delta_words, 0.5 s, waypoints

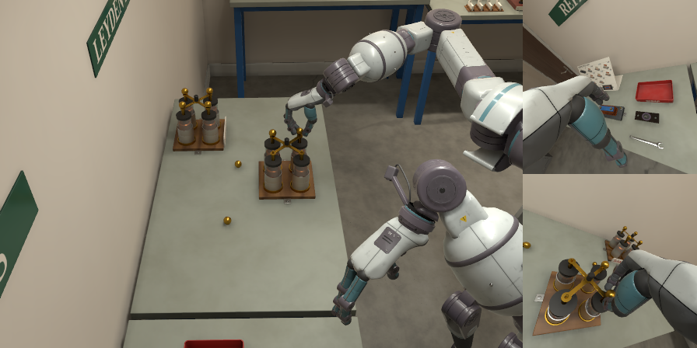R 116 1057 1460, 0 100 0, -90 0 44, 16, tips 21 39 153, 30 76 155, 5 76 154. L 193 842 637, 0 100 0, 79 0 62, 119, tips 22 14 152, 30 -130 154, 6 -130 154. Base. Camera 1243, -1 65 76, 100 1 0

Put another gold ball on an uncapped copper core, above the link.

R down 5 open 1t500499500i500501500m500501500 L right 0 B500500500
